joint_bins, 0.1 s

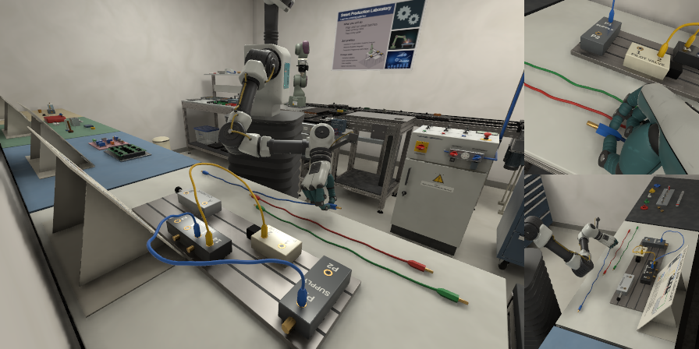R joints -9 41 105 -4 -91 125, 368 -544 37, 40 -14 -90, -31 -95 1, 1, tips 18 34 106, 19 57 107, 6 44 64, -10 42 57, -22 41 52. Torso joints 435. Base. Camera 409 -1165 385, -34 86 -38, 93 37 0

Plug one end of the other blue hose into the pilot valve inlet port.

130 134 128 132 124 119 0 129 130 127 129 126 127 128 128 128 128 128 128 128 128 128 128 128 128 128
